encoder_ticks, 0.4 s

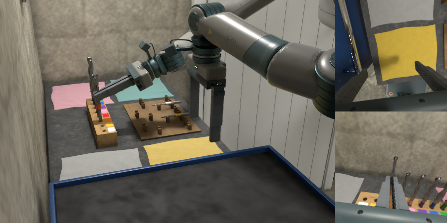R joints 53 18 -78 82 -11 -48 78, 824 1 932, 90 23 -37, 25 -97 0, 7. L joints 54 47 -60 115 69 -101 74, 531 263 954, 0 0 -100, 25 -97 0, 128. Torso joints 816. Camera 656 1120 1378, -4 -91 -41, -100 4 -1
2647,2251,1164,2977,1926,1499,2931,7,2660,2584,1366,3361,2832,896,2891,128,816

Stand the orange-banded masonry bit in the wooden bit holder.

2641,2247,1154,2959,1909,1511,2951,0,2661,2584,1366,3361,2832,896,2891,128,815
